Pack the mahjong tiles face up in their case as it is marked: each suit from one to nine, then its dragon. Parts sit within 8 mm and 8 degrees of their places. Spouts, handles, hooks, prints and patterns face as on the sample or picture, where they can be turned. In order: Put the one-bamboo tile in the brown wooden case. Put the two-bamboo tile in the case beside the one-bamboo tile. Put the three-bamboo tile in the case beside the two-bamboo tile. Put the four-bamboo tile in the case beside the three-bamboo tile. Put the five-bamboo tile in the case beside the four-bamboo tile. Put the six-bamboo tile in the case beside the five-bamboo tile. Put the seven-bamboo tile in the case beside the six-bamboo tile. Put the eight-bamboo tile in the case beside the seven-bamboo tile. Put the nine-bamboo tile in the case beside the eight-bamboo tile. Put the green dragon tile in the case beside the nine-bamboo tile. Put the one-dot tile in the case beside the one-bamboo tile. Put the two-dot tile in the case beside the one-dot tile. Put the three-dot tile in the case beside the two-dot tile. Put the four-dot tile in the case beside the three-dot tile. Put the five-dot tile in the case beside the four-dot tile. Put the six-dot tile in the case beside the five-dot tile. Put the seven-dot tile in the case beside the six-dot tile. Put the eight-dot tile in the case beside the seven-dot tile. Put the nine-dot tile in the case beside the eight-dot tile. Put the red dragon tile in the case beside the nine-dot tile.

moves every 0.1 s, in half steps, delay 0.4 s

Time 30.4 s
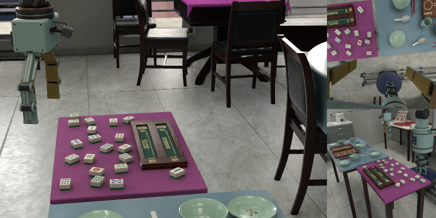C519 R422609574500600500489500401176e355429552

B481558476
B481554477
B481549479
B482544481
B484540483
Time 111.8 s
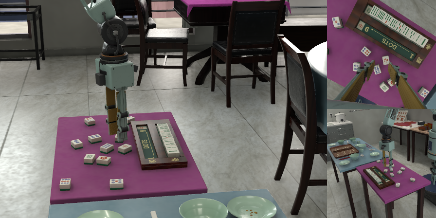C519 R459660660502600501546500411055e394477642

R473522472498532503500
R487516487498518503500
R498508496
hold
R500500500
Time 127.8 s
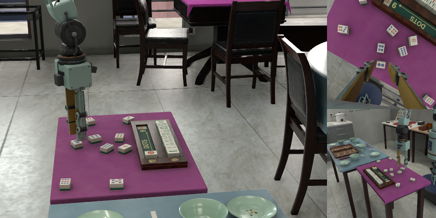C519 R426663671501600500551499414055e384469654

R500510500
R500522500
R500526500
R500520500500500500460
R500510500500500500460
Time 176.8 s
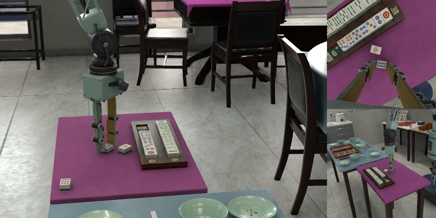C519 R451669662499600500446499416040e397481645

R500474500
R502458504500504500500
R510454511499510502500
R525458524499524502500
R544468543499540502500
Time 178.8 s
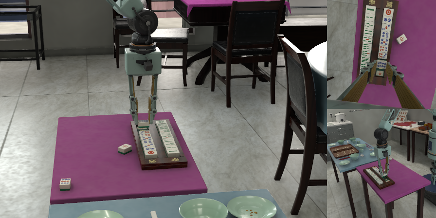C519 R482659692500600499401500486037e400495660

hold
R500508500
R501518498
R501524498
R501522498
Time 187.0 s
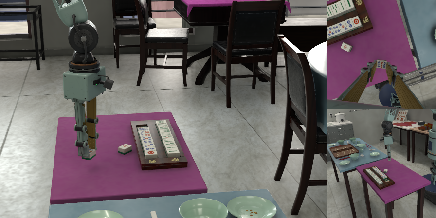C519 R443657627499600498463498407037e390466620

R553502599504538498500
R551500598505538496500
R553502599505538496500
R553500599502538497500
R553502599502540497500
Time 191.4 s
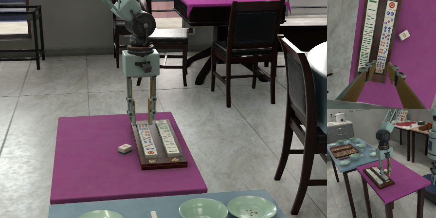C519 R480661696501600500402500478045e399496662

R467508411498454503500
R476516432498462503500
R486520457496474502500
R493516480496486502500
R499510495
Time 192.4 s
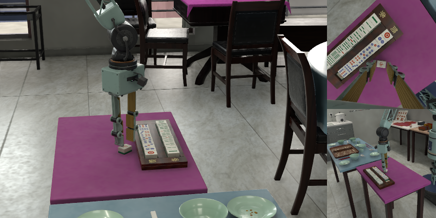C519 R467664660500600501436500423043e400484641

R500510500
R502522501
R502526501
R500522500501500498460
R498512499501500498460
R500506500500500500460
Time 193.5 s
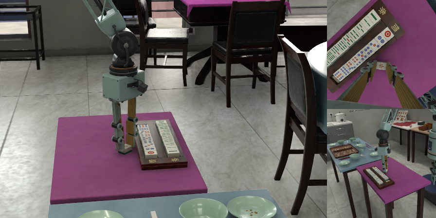C519 R468669660500600500436500423038e402488642

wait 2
R500490500
R500476500
R501458503500494500500
R502452508500484500500
R505456519499464502500
R508468530499444502500
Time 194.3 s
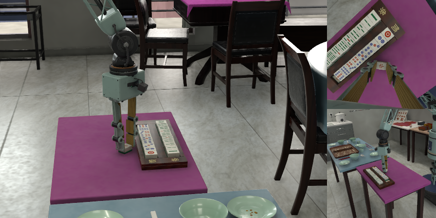C519 R468668660500600500436500423037e401487642

R511486544499432502500
R513496552500426500500
R516500556501424498500
R516502556501422498500
R516500556501422498500
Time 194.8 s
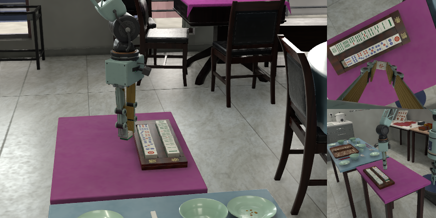C519 R469657665500600500464500407037e397481643

R516500556503422499500
R513500557502424501500
R516500556503424499500
R516500556501422498500
R516498556501422498500
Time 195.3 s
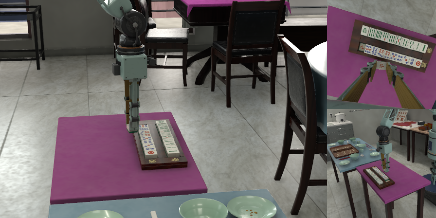C519 R473657680500600499535499406037e397486652

R515500558501422498500
R514502555503424499500
R512502549503426499500
R511502539503432499500
R509506528503450499500
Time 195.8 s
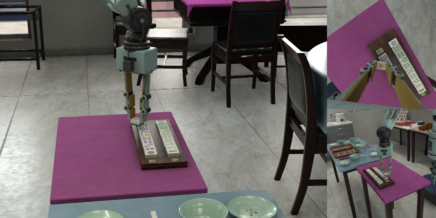C519 R477657695499600499588500453037e398492661

R504508516501470498500
R500506507501486498500
R499504502
hold
hold
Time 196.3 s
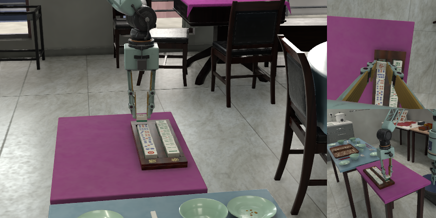C519 R480658706499600499600501510037e398498667

hold
R501508498
R501518498
R500524500
R500524500
R500520500
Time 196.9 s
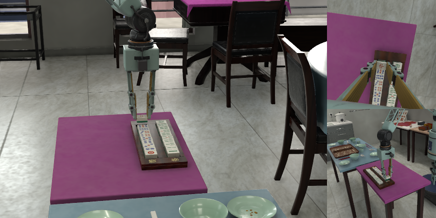C519 R480659706500600500599500514037e398498668

R500516500
R500508500
R500506500
hold
hold
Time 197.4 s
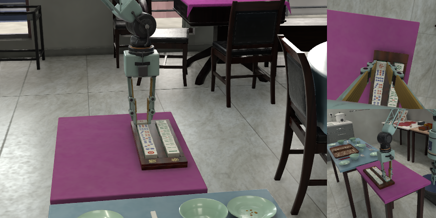C519 R480664706500600500599500514037e400502668

R500502500500500500517
hold
hold
hold
R500496500
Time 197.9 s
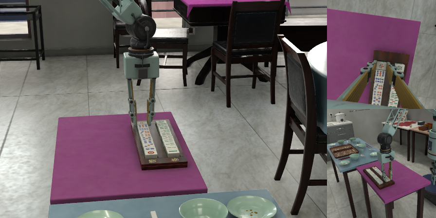C519 R480665706500600500599500514037e400502668

R500486500
R499472502
R493452500
R481436496
R458422492
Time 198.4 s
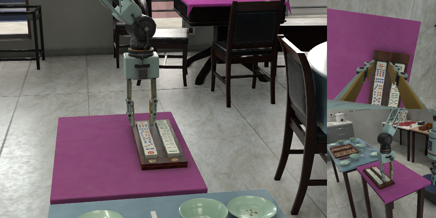C519 R480666706500600500599500514055e400502668

R436416490
R426420488
R428428487
R450446491
R473462495
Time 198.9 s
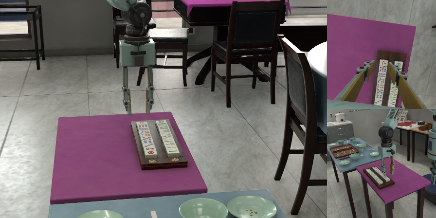C519 R475652705501600500599499514055e394490666

R492484498
R497496498
hold
hold
hold
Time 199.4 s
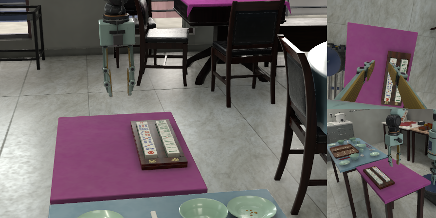C519 R461635703502600501599498514055e381471663

hold
hold
hold
hold
hold
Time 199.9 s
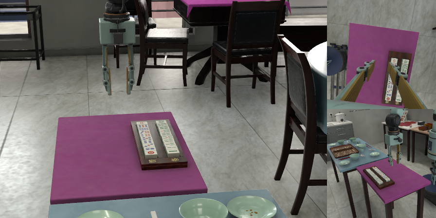C519 R460634702500600500599500514055e381471663

hold
hold
hold
hold
hold
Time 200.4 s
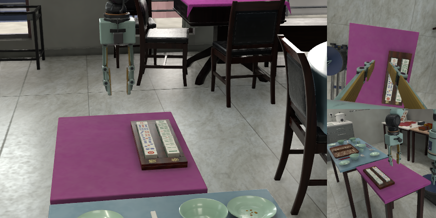C519 R460634702500600500599500514055e381471663

hold
hold
hold
hold
hold
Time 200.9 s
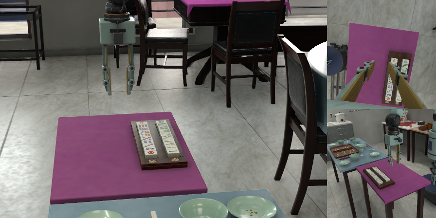C519 R460634702500600500599500514055e381471663

done
